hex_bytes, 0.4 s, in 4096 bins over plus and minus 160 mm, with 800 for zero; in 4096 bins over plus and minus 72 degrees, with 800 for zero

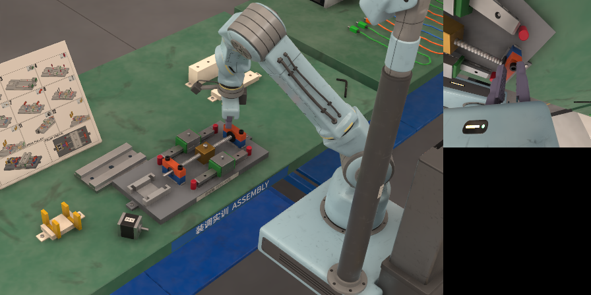R 70 1139 1520, -1 100 0, -2 0 100, 18. Base. Camera 1217, 3 63 77, 100 -4 0

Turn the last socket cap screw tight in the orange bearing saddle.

8468008038057FD390BE8800800800
